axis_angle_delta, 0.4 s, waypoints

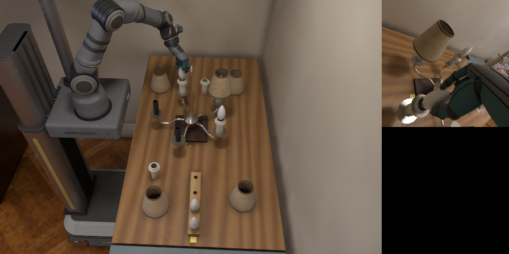R 409 206 235, 0 0 -100, 65 -76 0, 20, tips 10 16 105, 16 59 105, 6 38 58. Base. Camera 481 -927 1165, -2 65 -76, 100 4 1

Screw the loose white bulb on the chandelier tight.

position: 0.0 0.0 0.0; gripper: 0.2; thumb: -0.6 1.5 0.0; index: 0.7 -1.4 -0.2; middle: 0.0 0.0 -0.1
base: 0.0 0.0 0.0
